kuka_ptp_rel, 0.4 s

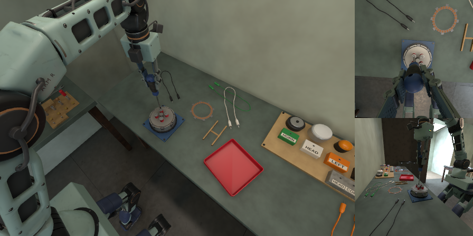R joints 1 28 24 70 -11 85 1, 551 132 262, -1 0 -100, 35 -94 0, 32. Torso joints 301. Base. Camera 316 -253 689, 35 41 -84, 66 -75 -9

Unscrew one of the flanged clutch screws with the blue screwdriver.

PTP_REL {A1 -6.29, A2 -0.82, A3 -9.88, A4 -0.25, A5 4.55, A6 -0.50, A7 47.98}
GRIP(1.1)
